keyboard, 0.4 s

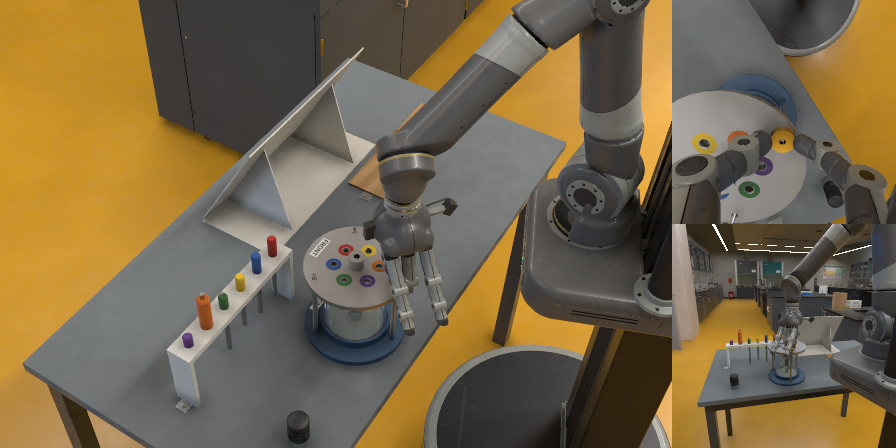R 111 1224 1034, 0 100 0, 34 0 -94, 20, tips 0 -24 176, 30 125 156, 0 19 177, -30 125 156. Base. Camera 1431, 0 73 69, 100 0 0

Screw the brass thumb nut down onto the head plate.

> a1 w2 e42 x14
